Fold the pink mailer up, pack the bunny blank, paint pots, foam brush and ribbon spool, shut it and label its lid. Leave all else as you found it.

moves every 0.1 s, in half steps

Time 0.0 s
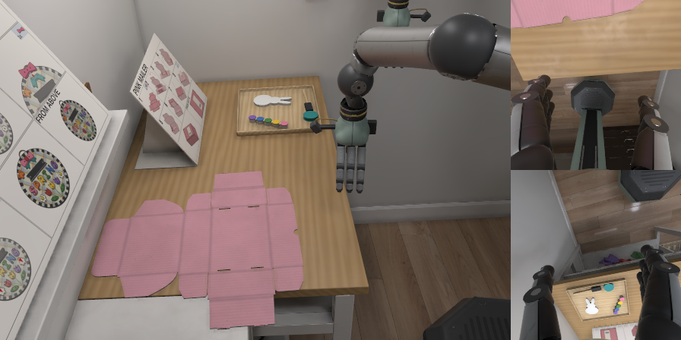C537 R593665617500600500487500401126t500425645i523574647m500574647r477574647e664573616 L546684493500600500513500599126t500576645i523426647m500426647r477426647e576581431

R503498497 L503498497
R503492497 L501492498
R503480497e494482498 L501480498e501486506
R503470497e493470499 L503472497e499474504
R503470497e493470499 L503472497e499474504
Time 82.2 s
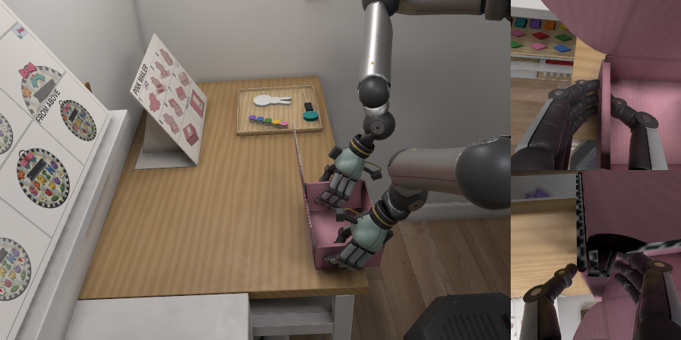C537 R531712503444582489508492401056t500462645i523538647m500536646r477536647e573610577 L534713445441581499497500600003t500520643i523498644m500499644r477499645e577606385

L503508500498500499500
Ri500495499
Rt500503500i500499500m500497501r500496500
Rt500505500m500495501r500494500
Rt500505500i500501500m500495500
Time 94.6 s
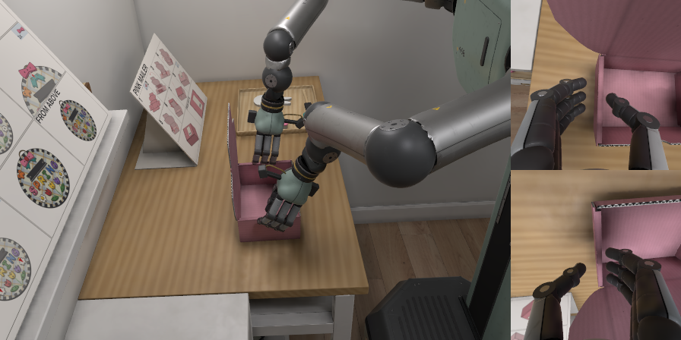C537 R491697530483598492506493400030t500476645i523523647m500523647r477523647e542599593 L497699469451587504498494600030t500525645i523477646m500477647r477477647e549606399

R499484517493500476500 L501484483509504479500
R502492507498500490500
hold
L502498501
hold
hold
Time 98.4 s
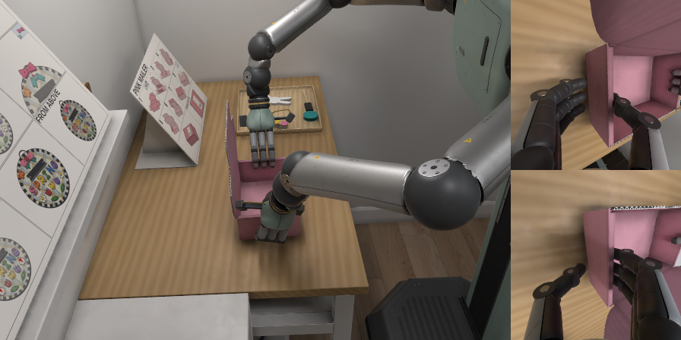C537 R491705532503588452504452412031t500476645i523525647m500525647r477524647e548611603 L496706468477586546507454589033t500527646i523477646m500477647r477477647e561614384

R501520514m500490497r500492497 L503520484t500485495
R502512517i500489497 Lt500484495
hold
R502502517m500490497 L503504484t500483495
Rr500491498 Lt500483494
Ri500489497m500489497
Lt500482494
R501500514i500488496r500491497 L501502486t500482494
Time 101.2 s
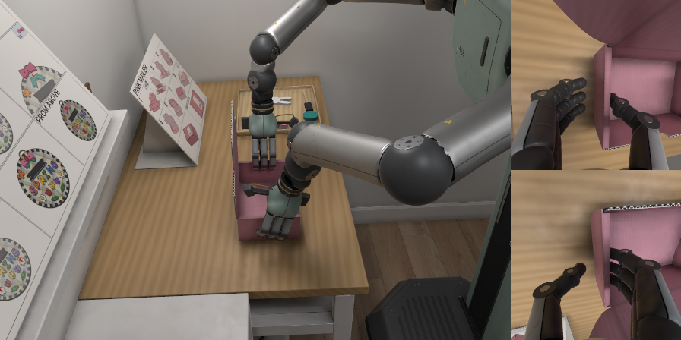C537 R491704531497598478506479402029t500476645i523523646m500523646r477523646e543605594 L496706468466592520503480598030t500525645i523477646m500477647r477477647e553610393

R501516508 L502514491
Rm500496499 L503512490
hold
R502504507 Lt500491498
hold
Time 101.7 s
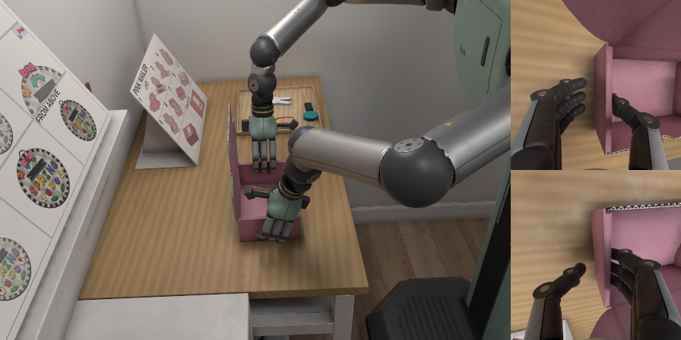C537 R491706531497598478506478403029t500476645i523523646m500523646r477523647e543606594 L496708468466592521503479598030t500525645i523477646m500477647r477477647e553611393

hold
hold
R503494505 L502496494
R502488501 L501488498
R502488488i500495499 L501488511
R504488480m500497499r500498499 L501488521
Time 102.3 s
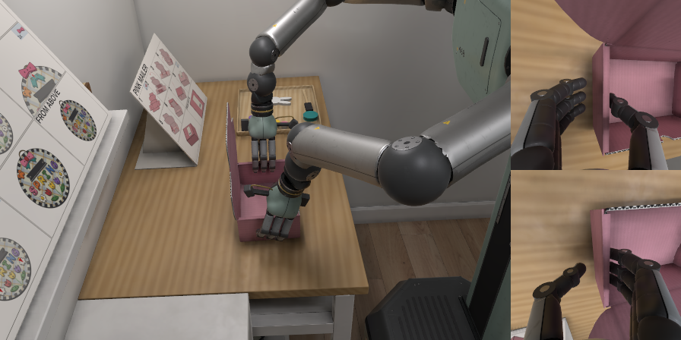C537 R491705530497598479506479402028t500476645i523521646m500521646r477522647e542606593 L496707470466592520502480598026t500521644i523477646m500477647r477477647e553610394

R505476481m500499500r500500499 L502476520
R505462491i500502500m500502500r500502500 L502462510t500504501
R502452501i500504501m500503501 L503452500500498500500t500507502
R502450507 L504452493
R502468507 L502468494t500505501
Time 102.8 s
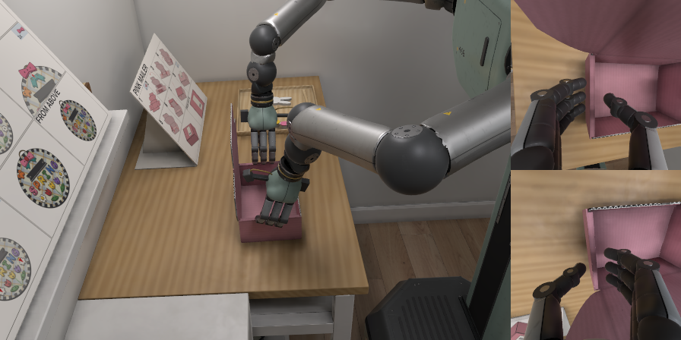C537 R491697528496598479506479402028t500476645i523521646m500522646r477522646e542601594 L496698472466592519501480598026t500521644i523477646m500477647r477477647e552606394

L501488498
Ri500501500
hold
L504500498503502500500
L503508487515506494500
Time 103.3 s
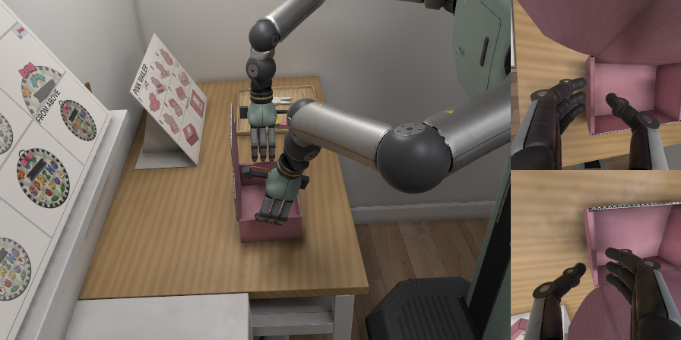C537 R491694529497598479506479402029t500476645i523523647m500523647r477522646e543600594 L496696471466592520502479598030t500524645i523477646m500477647r477477647e552605393

L501516477529508490500
L499518470535510490500
L499518470533510491500
L500516482522506495500
L502514494
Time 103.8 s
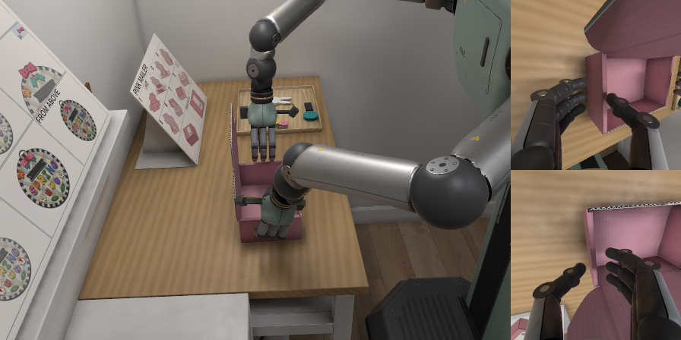C537 R491694528497598479506479402029t500476645i523523647m500523647r477522646e543601594 L496700465476586544506456589030t500524645i523477646m500477647r477477647e562612382

L502514501
R503498503 L503516503
L502516501
L503520500
L504526498498500499500
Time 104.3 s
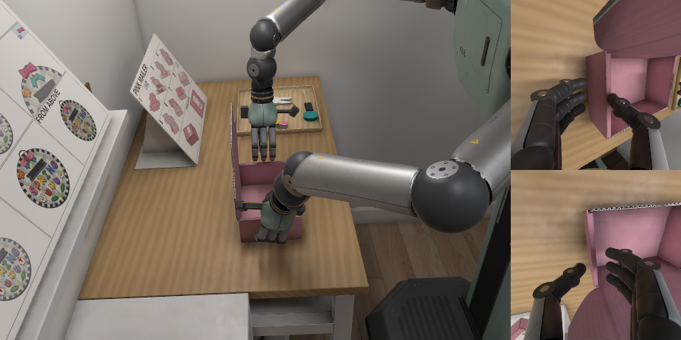C537 R491694528496598479506479402029t500476645i523523647m500523647r477522646e543600594 L495704466476585547507453588031t500526645i523477646m500477647r477477647e562614382

L504530498
L504530498
Lt500495501
hold
Lt500493501
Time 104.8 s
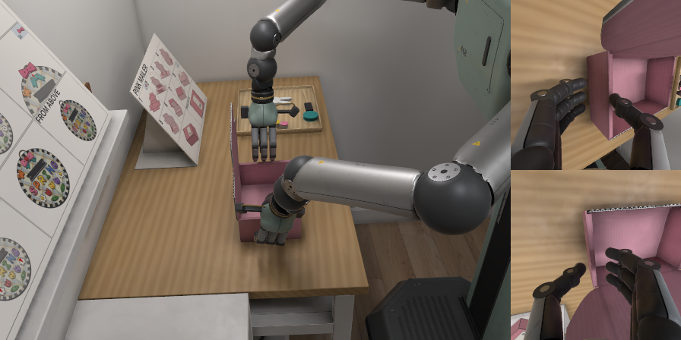C537 R491694528496598479506479402029t500476645i523523647m500523647r477522646e542601594 L495704465475584548507452587034t500529645i523477646m500477647r477477647e563614382

Lt500492500
Lt500491500
R499494502t500499499i500501500m500501500r500502500 L506522499t500497500i500501500m500502500r500502500
R499468507500502500500t500495499i500505500m500505500r500505500 L506498499495500496500t500499500i500504500m500505500r500505500
R500444518503502500500t500492500i500508500m500508500r500508500 L506472499498498496500
R502454551511504496500t500489500i500510500m500511500r500510500e505462507 L507450498502488494500t500496499i500501500m500502499r500501499
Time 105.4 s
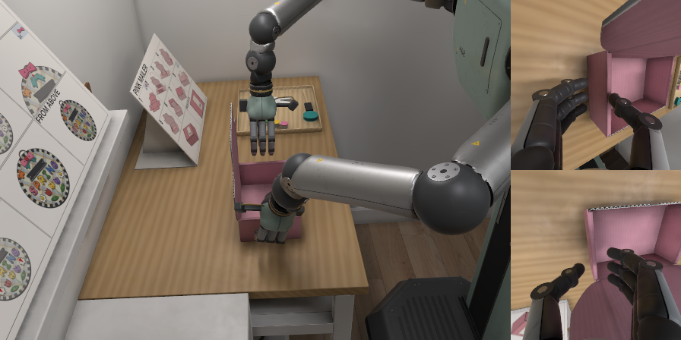C537 R491690530496598479505480402033t500474645i523525647m500525647r477525646e543597596 L495703465477585548506452587031t500528645i523479646m500480647r477480647e563613381

R504480589519508495500t500488500i500511500m500512500r500512500e506470508 L508442491506472489500t500492498i500502499m500503499r500503499
R504498612522514495500t500487500i500512500m500512500r500512500e511470515 L511450480511452478500t500491498i500502499m500503499r500503499e513480485
R502506623521518494500t500487500i500512500m500512500r500512500e513476519 L514460473515436466500t500499500i500502500m500500501r500501500e517486483
R500506629517524496500t500487500i500512500m500512500r500512500e519486531 L513462469517428460500t500498501i500501501m500499501
R500506629511530496500t500489500i500510500m500510500r500510500e524500540 L514468467516426459500t500495499i500501500m500503499r500502499
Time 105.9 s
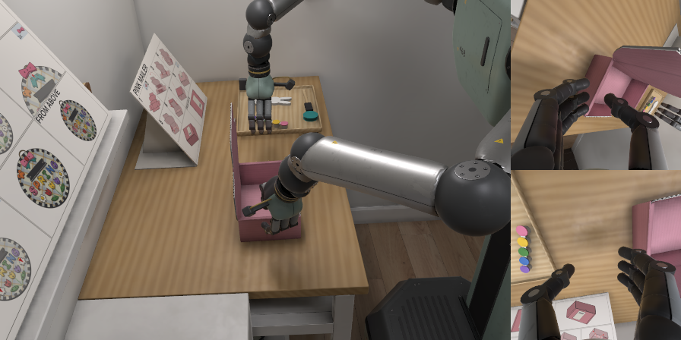C537 R491687561500600498490498401070t500456645i523543647m500543647r477543647e548590603 L498689459475585546453448571022t500522644i523482646m500482647r477483646e569609375

R501502628506534499500e527506543 L513466469516428461500t500483494i500507497m500509496r500509497
R504500628503538500500e533508548 L513466469517428460500t500500501i500500501m500499500r500499501
R502498626500540500500e531508541 L513470472518432456500t500499500i500501500m500499500r500500501
R500498629500542500500 L507470472520432454500t500507503i500496502m500495502r500495502
R499500627502540501500 L503472477524436452500t500504502m500497501
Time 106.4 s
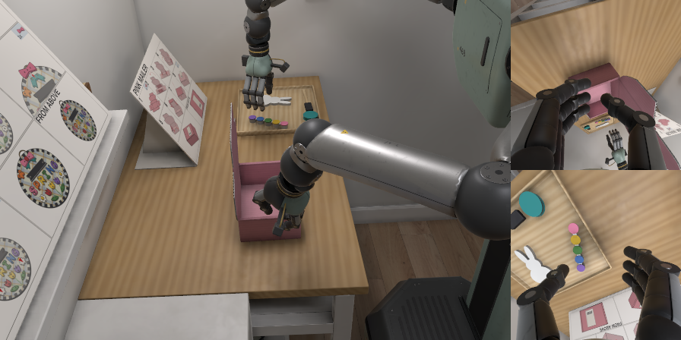C537 R490687597501600499454499411083t500449645i523549647m500549647r477549646e557592616 L501681451479587544405470513015t500517643i523484646m500484646r477484646e573607371

R502500626502540501500 L502476478526440449500
R502498626500540500500 L502478478528442448500i500499500
R501500625501540498500 L500478482532444446500
R501510612503534500500 L500480482532446446500
R501526597502526501500 L498480480533444444500
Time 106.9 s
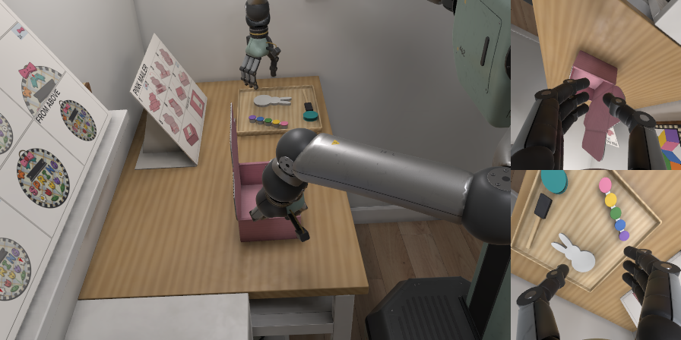C537 R490689631501600499425500434083t500449645i523549647m500550647r477549646e559596619 L501675446493580560412523459020t500520645i523482646m500482646r477483646e574609371

R500544578502514501500 L498480480533444444500
R503554557 L500480482533446444500
R503534528 L499480486531448443500
R502510507 L495480491530450442500
L490480497530454439500
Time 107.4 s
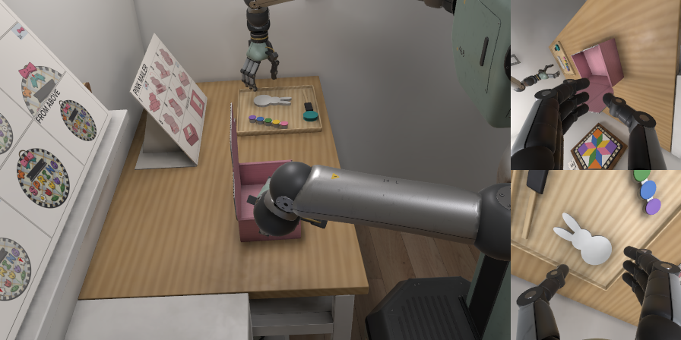C537 R489698644501600499421500438083t500449645i523549647m500550647r477549646e554605612 L499669442496563577461570440020t500520645i523482646m500482646r477483646e578615369

L485478503529456433500
L480478509528462432500e471516526
L476478517527466429500e466512532
L473478520529468428500e462518536
L473478520527468426500
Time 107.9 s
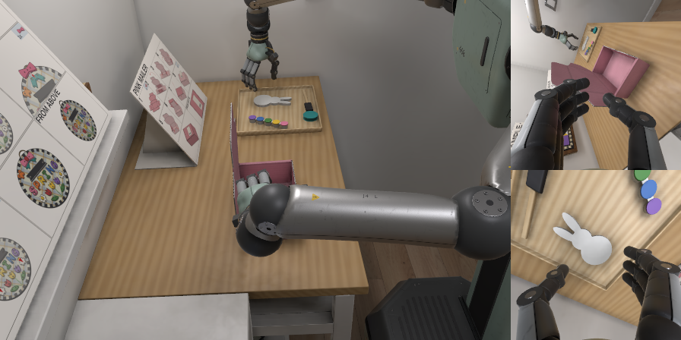C537 R489699644501600500421500438083t500449645i523549647m500550647r477549646e554605612 L493663445498540592542583465020t500520645i523482646m500482646r477483646e571620375

L473478520525470425500e466518535
L471480523525474425500e464512538
L466482526525476422500e460506542
L464484528524480421500e457500545
L463484529522482420500e455498551
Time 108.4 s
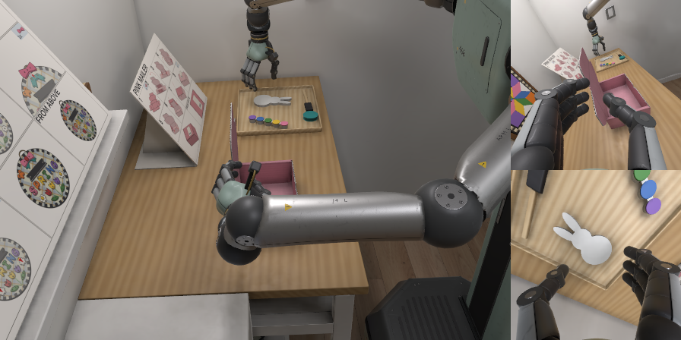C537 R489698644500600500421500438083t500449645i523549647m500550647r477549646e554605612 L484658451497521598591542494020t500520645i523482646m500482646r477483646e562623385

L466486529520486426500e460500552
L483492517513492456500e475500534
L496494505504496485500
L504496498
hold
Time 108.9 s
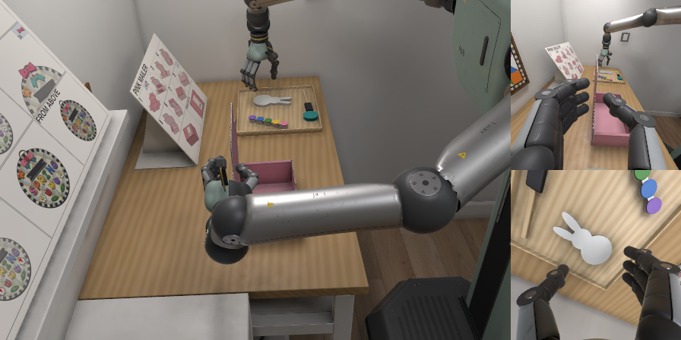C537 R489698644500600500421500438083t500449645i523549647m500550647r477549646e554605612 L478655456495511599600499505020t500520645i523482646m500482646r477483646e557623391

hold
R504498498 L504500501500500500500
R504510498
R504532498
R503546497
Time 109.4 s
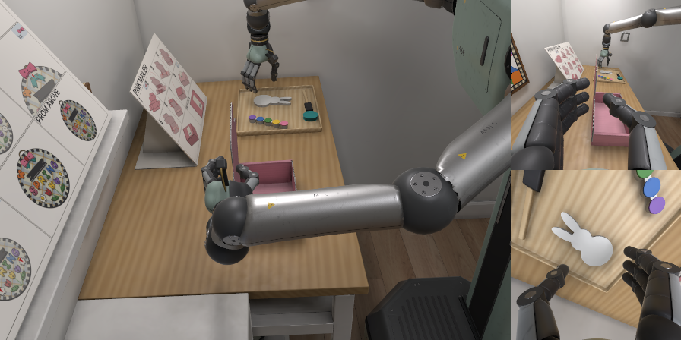C537 R489700644501600499421500438083t500449645i523549647m500550647r477549646e553607611 L478656456495511599600499505020t500520645i523482646m500482646r477483646e557623391

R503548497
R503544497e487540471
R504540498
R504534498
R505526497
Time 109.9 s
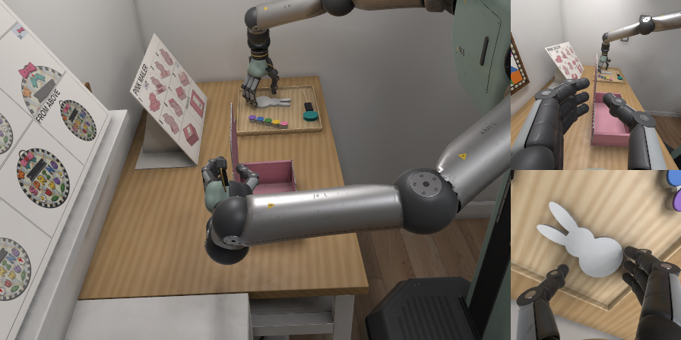C537 R489714644501600499421500438083t500449645i523550647m500550647r477549646e550618604 L478656456495511599600500505020t500520645i523482646m500482646r477483646e557623391

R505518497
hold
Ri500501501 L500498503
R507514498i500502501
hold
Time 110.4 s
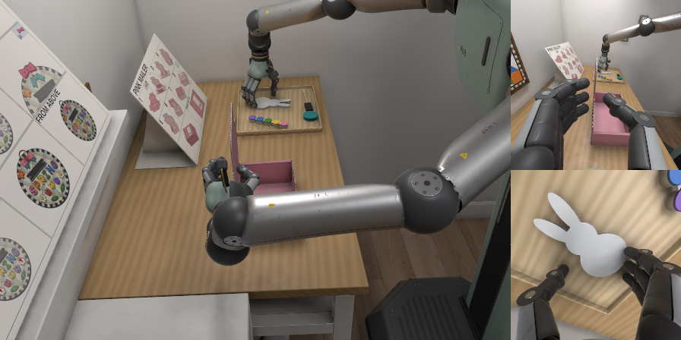C537 R488715644499600498421498438083t500449645i523549645m500550647r477549646e550619603 L478655455495511599600500505020t500520645i523482646m500482646r477483646e557623392

R508508499
R507502498i500503502
R507494498
R507486498i500503502
R507472498
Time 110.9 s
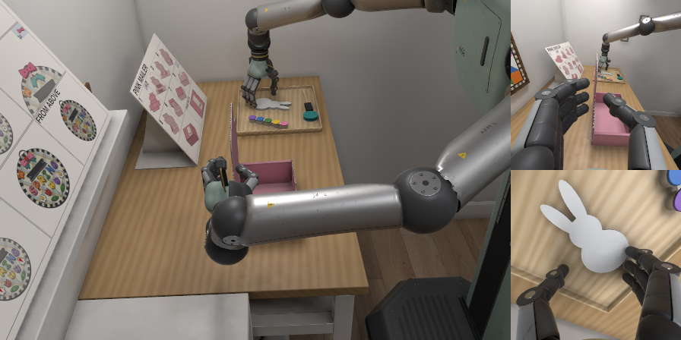C537 R488714644500600499421499438084t500449645i523551647m500550647r477549646e550618604 L478656456495511599600499505020t500520645i523482646m500482646r477483646e557623391

R507452498
R508432496i500498499
R508416496
R508428496
R507462495
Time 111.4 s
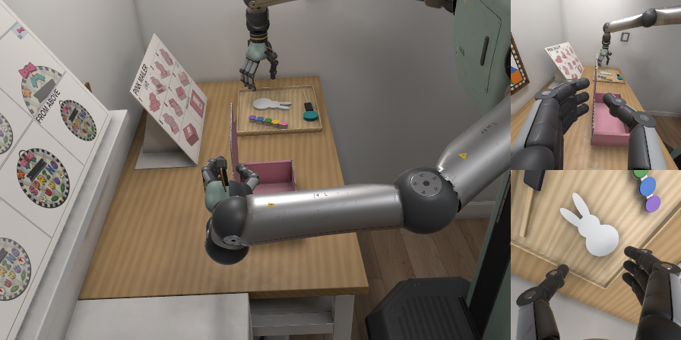C537 R489697645500600500421500438084t500449645i523550647m500550647r477549646e553605612 L478655456495511599600500505020t500520645i523482646m500482646r477483646e557623391

hold
hold
hold
hold
hold
